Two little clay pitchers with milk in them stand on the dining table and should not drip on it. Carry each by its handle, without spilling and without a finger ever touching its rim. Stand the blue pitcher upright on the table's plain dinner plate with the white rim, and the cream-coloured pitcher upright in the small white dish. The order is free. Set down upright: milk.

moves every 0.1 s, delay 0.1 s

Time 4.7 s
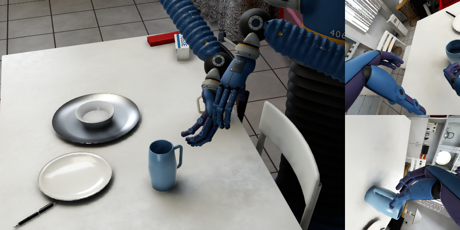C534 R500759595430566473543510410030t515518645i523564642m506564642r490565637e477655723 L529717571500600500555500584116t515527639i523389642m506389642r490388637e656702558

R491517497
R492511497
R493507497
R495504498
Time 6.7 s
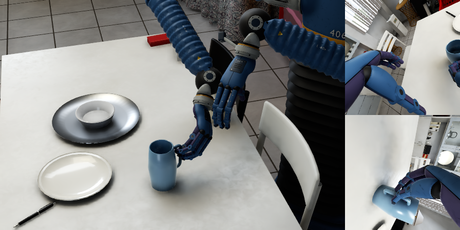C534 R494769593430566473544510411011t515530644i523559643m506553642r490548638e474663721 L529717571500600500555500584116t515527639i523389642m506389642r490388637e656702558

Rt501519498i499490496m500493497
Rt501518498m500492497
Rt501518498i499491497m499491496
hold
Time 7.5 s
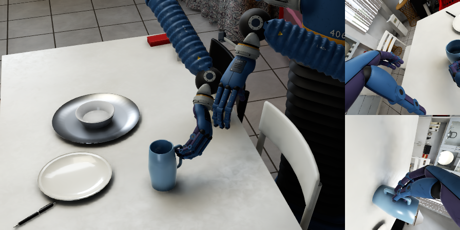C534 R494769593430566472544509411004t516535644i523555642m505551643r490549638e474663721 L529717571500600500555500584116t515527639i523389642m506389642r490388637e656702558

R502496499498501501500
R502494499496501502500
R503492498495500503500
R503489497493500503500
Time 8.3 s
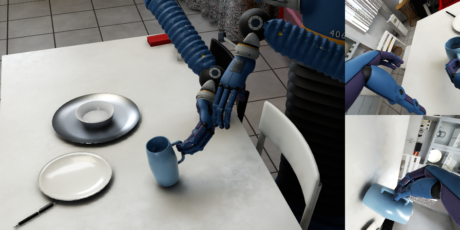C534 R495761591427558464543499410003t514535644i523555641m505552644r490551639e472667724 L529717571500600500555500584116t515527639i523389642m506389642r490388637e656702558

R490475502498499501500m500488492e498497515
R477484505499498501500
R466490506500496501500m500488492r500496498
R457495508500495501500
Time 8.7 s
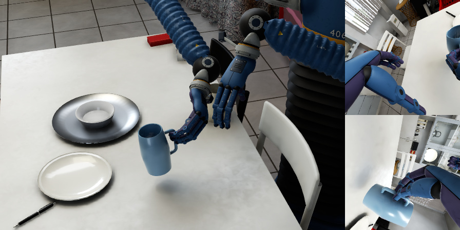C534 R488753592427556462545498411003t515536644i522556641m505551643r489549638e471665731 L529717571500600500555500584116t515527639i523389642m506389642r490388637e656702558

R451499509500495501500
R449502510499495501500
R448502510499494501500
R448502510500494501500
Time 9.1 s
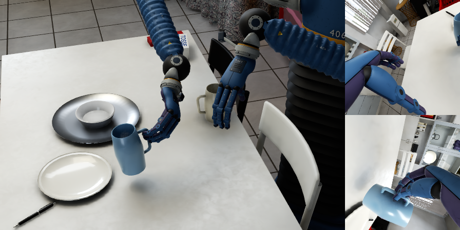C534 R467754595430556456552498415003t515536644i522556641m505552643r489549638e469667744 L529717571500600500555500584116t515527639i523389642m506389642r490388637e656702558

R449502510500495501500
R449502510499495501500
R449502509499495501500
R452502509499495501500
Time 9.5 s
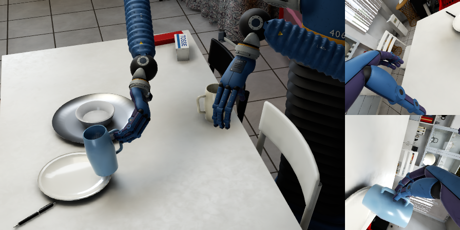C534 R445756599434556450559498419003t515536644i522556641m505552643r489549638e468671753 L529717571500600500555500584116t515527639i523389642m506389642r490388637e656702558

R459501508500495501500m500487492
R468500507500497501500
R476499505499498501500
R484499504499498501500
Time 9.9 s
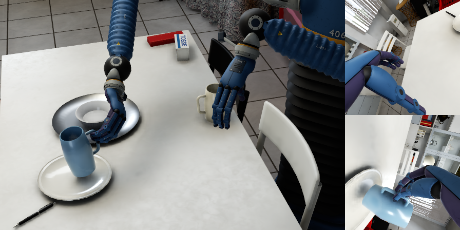C534 R429758602437556447563498423003t515536644i522556641m505551643r489549638e468673756 L529717571500600500555500584116t515527639i523389642m506389642r490388637e656702558

R489498503
hold
R500496500
Rt502526496m501486491r501496497
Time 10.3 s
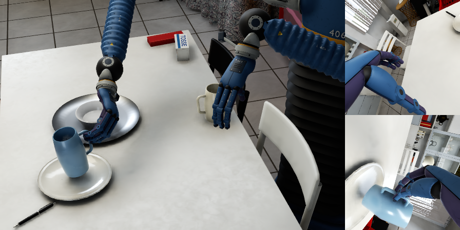C534 R425759603437556445565498424003t515536644i522556641m505551643r489549638e467675757 L529717571500600500555500584116t515527639i523389642m506389642r490388637e656702558

hold
hold
Ri498486495r500494497
hold
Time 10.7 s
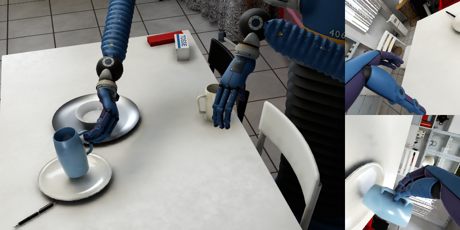C534 R425759603437556445565498424003t515536644i523556641m507551643r490549638e467675757 L529717571500600500555500584116t515527639i523389642m506389642r490388637e656702558

hold
R503495500
Rr500496497
hold
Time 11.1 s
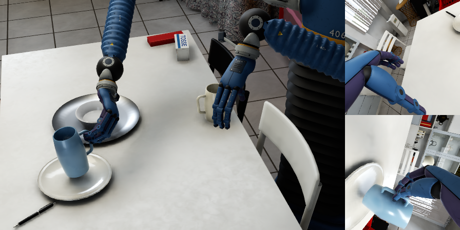C534 R425758603437556445565498424003t516536644i523556642m507551643r490549638e467675757 L529717571500600500555500584116t515527639i523389642m506389642r490388637e656702558

hold
R502501500499500503500
R504506499499500505500
R504512499500500506500m499486490r500494497
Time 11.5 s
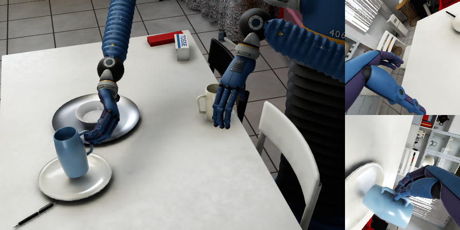C534 R425759602436554445565499424003t516536644i523556642m507551643r490549637e467676757 L529717571500600500555500584116t515527639i523389642m506389642r490388637e656702558

R504513498499499506500
R504512499
R503510501499500503500r500496497
R502504500
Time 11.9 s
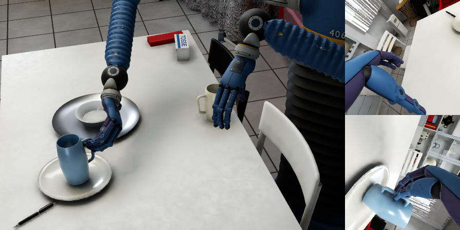C534 R426766602434551445565503424003t516536644i523556642m507551643r489549638e466683757 L529717571500600500555500584116t515527639i523389642m506389642r490388637e656702558

R502503500
R502501500m498485490r501494497
R502502500
hold
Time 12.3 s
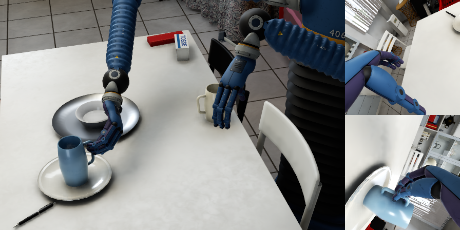C534 R426768601433550445565503424003t516536644i523556642m506551643r490549637e465687757 L529717571500600500555500584116t515527639i523389642m506389642r490388637e656702558

hold
hold
R501499501500500500500t501520497i499490496m500489493r500497498
Rt500507500i500497499m500496498r500499499
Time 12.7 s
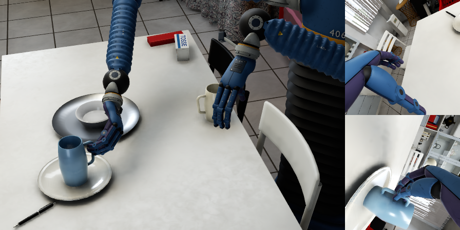C534 R426769601433550445565503424003t515536644i523556642m506551643r490548637e465687757 L529717571500600500555500584116t515527639i523389642m506389642r490388637e656702558

R502498501t500499500i500501500m500501500r500501500
R502498501500500500500
Rm500501499r500501500
R502497501t501500500i500501500
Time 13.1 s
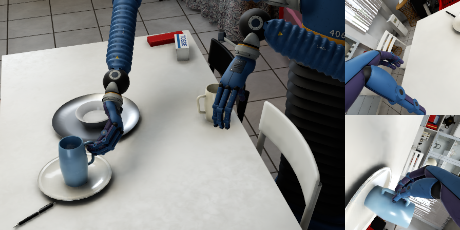C534 R426769602433550445565503424007t515533644i523557642m506553644r490550637e465687757 L529717571500600500555500584116t515527639i523389642m506389642r490388637e656702558

Rt500498500i500503500m500502499r500503500
Rt500491501i500508500m500507499r500510500
Rt500485500i500510500m500511498r500512500
Ri500508500m500510499r500511500
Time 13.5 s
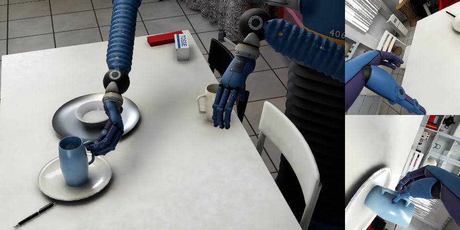C534 R426769602433550445565503424018t515528645i523563642m506558643r490557637e465687757 L529717571500600500555500584116t515527639i523389642m506389642r490388637e656702558

Rt500494500i500503500m500504500
R504495502
R507491505i500498500
R513486511500499500500i500498500
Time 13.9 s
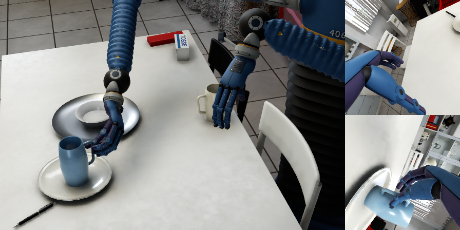C534 R427768602433550445565503424032t515519645i523568642m506565642r490565637e465687758 L529717571500600500555500584116t515527639i523389642m506389642r490388637e656702558

R519481516500498500500i500497501
R524478521501494500500
R528479525501488501500i500498500
R527483525502483501500
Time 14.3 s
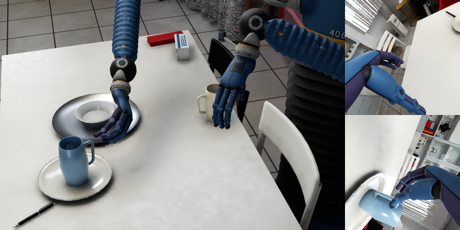C534 R435761609437550441570504428031t515519645i523565643m506564642r490565637e467680765 L529717571500600500555500584116t515527639i523389642m506389642r490388637e656702558

R522490522502480501500
R518493517502480502500r499500500
R516497516502480502500
R515496515502480501500
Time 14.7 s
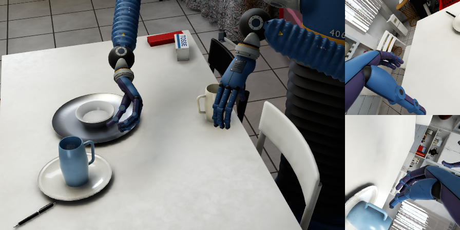C534 R445758617453550427586507450030t515519645i523564642m506564642r490565637e470676774 L529717571500600500555500584116t515527639i523389642m506389642r490388637e656702558

R515496515502479501500
R515496515503479501500
R515496515502480502500
R515496514502480502500
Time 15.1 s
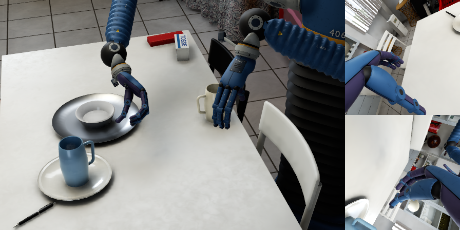C534 R453757623476551418597510478030t515519645i523564642m506564642r489565637e470675777 L529717571500600500555500584116t515527639i523389642m506389642r490388637e656702558

R514497514502480501500
R514496514502480501500
R515497514502480502500
R515497513503479502500
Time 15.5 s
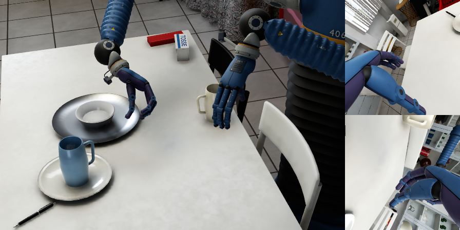C534 R460756628498552415599512506030t515519645i523564642m506564642r489565637e470675777 L529717571500600500555500584116t515527639i523389642m506389642r490388637e656702558

R515497512503479501500
R515496512502480501500
R515496513502480502500
R516496512502479502500
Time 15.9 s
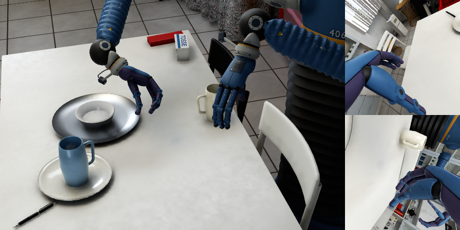C534 R467756634522555419593514534030t515519645i523564642m506564642r489565637e470672773 L529717571500600500555500584116t515527639i523389642m506389642r490388637e656702558

R516496511502479501500
R515497511502480501500
R516497512502480502500
R516496512502480502500
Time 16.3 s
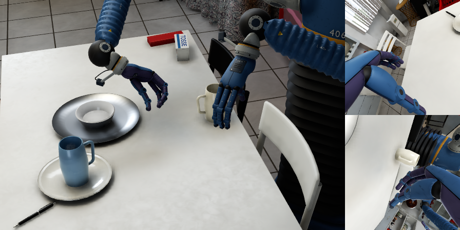C534 R474755639543557430579515560030t515519645i523564642m506564642r489565637e470669766 L529717571500600500555500584116t515527639i523389642m506389642r490388637e656702558

R517495511502480502500
R516496511502480502500
R517497511502480502500
R517497511503480502500
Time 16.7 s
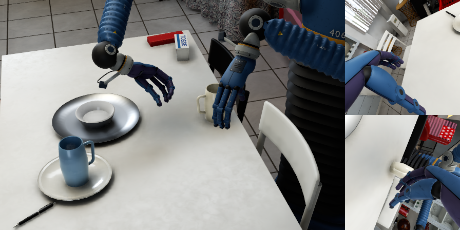C534 R481754645559560446558515580030t515519645i523564642m506564642r489565637e470665760 L529717571500600500555500584116t515527639i523389642m506389642r490388637e656702558

R517496511503480502500
R517496510502480501500
R518496510502480501500
R518496510502480502500
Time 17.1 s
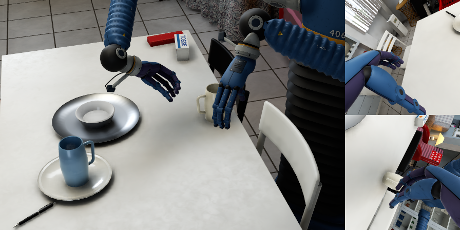C534 R489754650571563467532513594030t515519645i523564642m506564642r489565637e471662752 L529717571500600500555500584116t515527639i523389642m506389642r490388637e656702558

R518496510502480502500
R518496511502480502500e502497480
R518497511502480502500e502497481
R518497510502481501500
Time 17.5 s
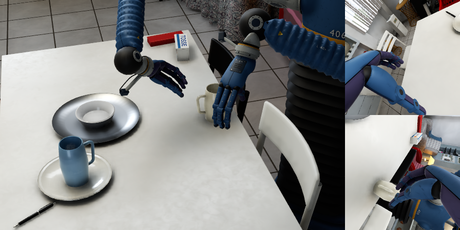C534 R496753656575565490503511599030t515519645i523564642m506564642r489565637e473658745 L529717571500600500555500584116t515527639i523389642m506389642r490388637e656702558

R516496508501484501500
R513497506501488501500
R508497505501492501500
R505498503501495501500 L501498501
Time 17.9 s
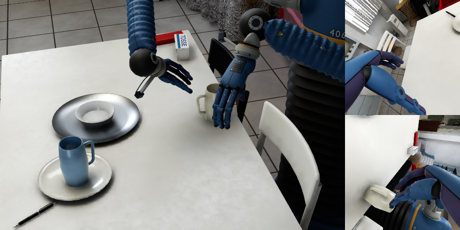C534 R502753660575566507482509598030t515519645i523564642m506564642r489565637e474655740 L529717571500600500555500584116t515527639i523389642m506389642r490388637e656702558

hold
hold
hold
hold
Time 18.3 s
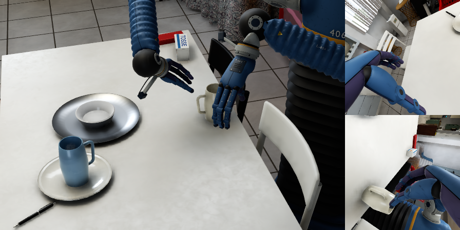C534 R502753660574566510479509597030t515519645i523564642m506564642r489565637e474655739 L529717571500600500555500584116t515527639i523389642m506389642r490388637e656702558

hold
hold
hold
R503506501
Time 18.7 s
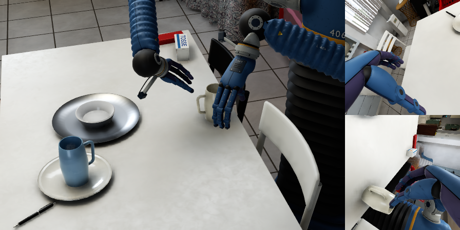C534 R502753660574566510479509597030t515519645i523564642m506564642r489565637e474655739 L529717571500600500555500584116t515527639i523389642m506389642r490388637e656702558

R505515500499500500500
R507524500
R508528500500499500500
R510528501
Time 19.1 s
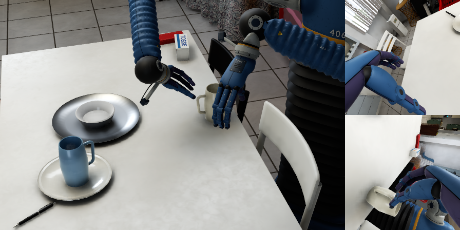C534 R504761660574566510479509597030t515519645i523564642m506564642r489565637e474657737 L529717571500600500555500584116t515527639i523389642m506389642r490388637e656702558

R512525502
R513518502
R512511502
R509506501499500500500
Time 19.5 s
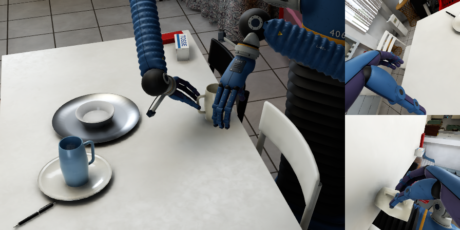C534 R508771661574566510478509597030t515519645i523564642m506564642r489565637e473661732 L529717571500600500555500584116t515527639i523389642m506389642r490388637e656702558

R507504501
R505502501
hold
hold
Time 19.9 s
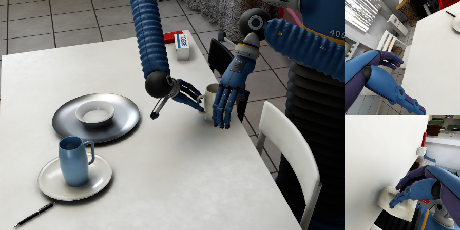C534 R511773661574566510478510597030t515519645i523564642m506564642r489565637e472662732 L529717571500600500555500584116t515527639i523389642m506389642r490388637e656702558

Rt500501500i500499500m500498500r500498500
Rt500504500i500495500m500495500r500495500
hold
Rt500504500i500495500m500495500r500495500
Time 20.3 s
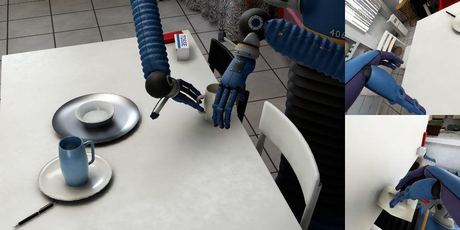C534 R511773661574566510478510597025t515521645i523561642m506561642r489561637e472662732 L529717571500600500555500584116t515527639i523389642m506389642r490388637e656702558

Rt500504500i500495500m500495500r500495500
Rt499504500i500500499m500495500r500495500
Rt499504500i500502500m500495500r500495500
Rt500503499i500502500m500495500r500495500
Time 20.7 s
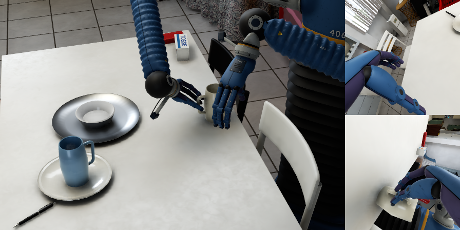C534 R511773661574566510478510597016t515526645i523558642m506555642r489555637e472662732 L529717571500600500555500584116t515527639i523389642m506389642r490388637e656702558

Rt500503500m500495500r500495500
Rt500504499m500495500r500495500
Rt500505500m500500499r500495500
Rr500496500
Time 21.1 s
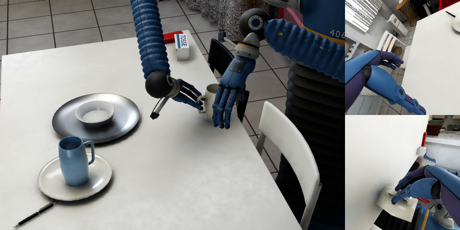C534 R511773661574566510478510597010t515529644i523559642m506550643r489549638e472662732 L529717571500600500555500584116t515527639i523389642m506389642r490388637e656702558

Rt501507500i499495498m500496498r500501500
Rt501515499i499491497m500493498
Rt501522498i498488496m500491497
Rt501522497
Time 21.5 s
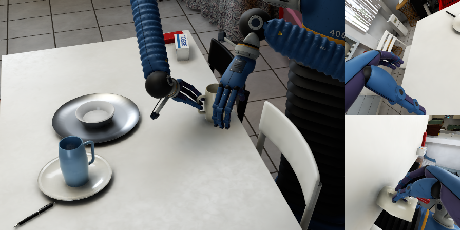C534 R511773661574566510478510597005t515534644i523557641m506549642r489549638e472662732 L529717571500600500555500584116t515527639i523389642m506389642r490388637e656702558

Rt501522496i498487495m500491496r500498500
Ri498486495
Rt501524496i498484494m500490495
Rt501528495i498483493m499489494
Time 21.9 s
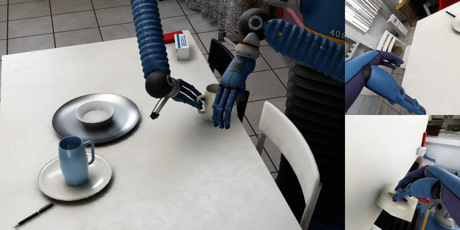C534 R511773661574566510478510597003t515536644i523557642m506549643r489548638e472662732 L529717571500600500555500584116t515527639i523389642m506389642r490388637e656702558

R501497501
R501496501501500499500i497483493
R501495502503500498500
R501493502504501497500
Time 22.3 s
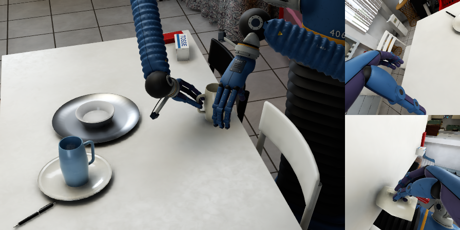C534 R511772661575565511478508597001t515537644i523557642m505548642r489548638e472662731 L529717571500600500555500584116t515527639i523389642m506389642r490388637e656702558

R500490502504501497500
R499486503505500496500
R500479504506500495500t503527495m501490494r501496497
R500470504506500495500
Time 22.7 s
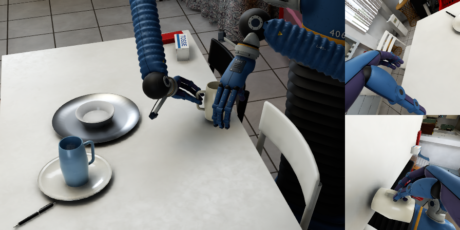C534 R510768663578561515479503598000t514537644i523557642m505548643r489550639e473661730 L529717571500600500555500584116t515527639i523389642m506389642r490388637e656702558

R497467504504502497500
R491471504502504498500e499498512
R482479506501507499500
R472487508500510499500
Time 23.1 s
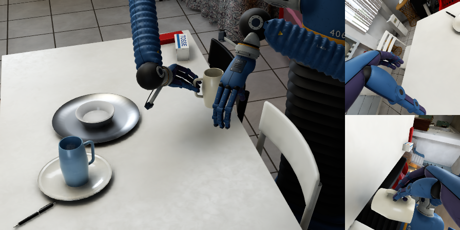C534 R508757664580558514483499599000t515537644i523557642m506549643r490549638e473658735 L529717571500600500555500584116t515527639i523389642m506389642r490388637e656702558

R463492511500513499500
R458496513500515499500e497505520
R455498513500517500500e500499514
R455498513500517500500
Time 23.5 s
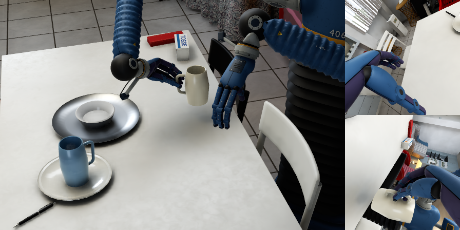C534 R491755668582557498503499600000t515538644i523557642m506549643r490549638e472660746 L529717571500600500555500584116t515527639i523389642m506389642r490388637e656702558

R454498513500517500500t502526495m499489493
R454499513500517500500
R455499513500517499500
R456499513500517499500 L502498500
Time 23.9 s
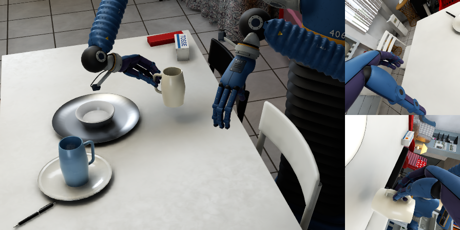C534 R471756672579558478528499596000t515538644i523557642m505548643r490549638e471662755 L529717571500600500555500584116t515527639i523389642m506389642r490388637e656702558

R458498512500517500500
R459498512500517500500
R460498512500517500500
R461498511499517500500
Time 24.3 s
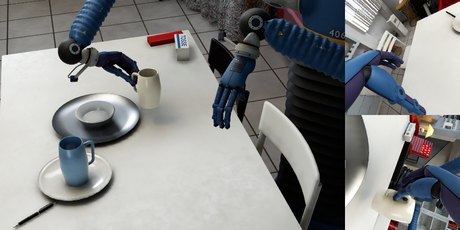C534 R452756676571558459551499586000t515538644i523557642m505548643r490549638e470667763 L529717571500600500555500584116t515527639i523389642m506389642r490388637e656702558

R461498510499517500500
R461498511500517499500
R462498511500517499500
R463498510499517500500
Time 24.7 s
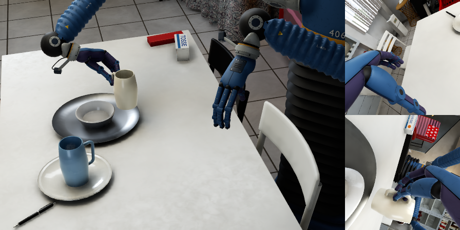C534 R435756680559557443570498571000t515538644i523557642m505548643r490549638e469671767 L529717571500600500555500584116t515527639i523389642m506389642r490388637e656702558

R465498509499516500500
R469498508499515500500
R474497507499512500500
R481497506499509500500
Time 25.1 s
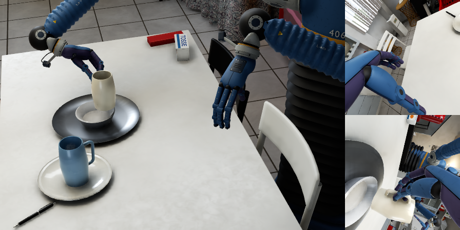C534 R419757683545557431584499554000t515538644i523557642m505548643r490549638e469676769 L529717571500600500555500584116t515527639i523389642m506389642r490388637e656702558

R487497504500507500500
R491497503500505500500
R495497502499503500500t503526495m500488492
hold
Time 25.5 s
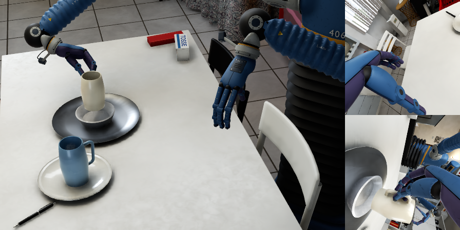C534 R413757684538558428589499546000t515538644i523557642m505548643r490549638e468677769 L529717571500600500555500584116t515527639i523389642m506389642r490388637e657702558

hold
hold
hold
hold
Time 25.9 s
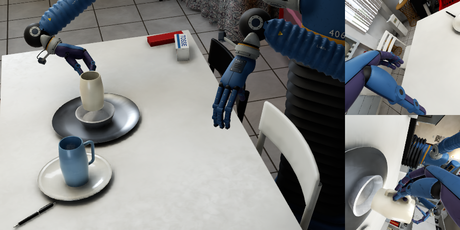C534 R412757684538557427589499545000t515538644i523557642m506548643r490549638e468678769 L529717571500600500555500584116t515527639i523389642m506389642r490388637e657702558

R502496501
hold
hold
hold
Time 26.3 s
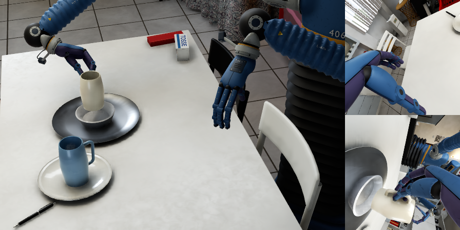C534 R412757684538557427589499545000t515538644i523557642m506548643r490549638e468678769 L529717571500600500555500584116t515527639i523389642m506389642r490388637e657702558

R502502502
R503508503500500499500
R503515503
R502518501500500499500
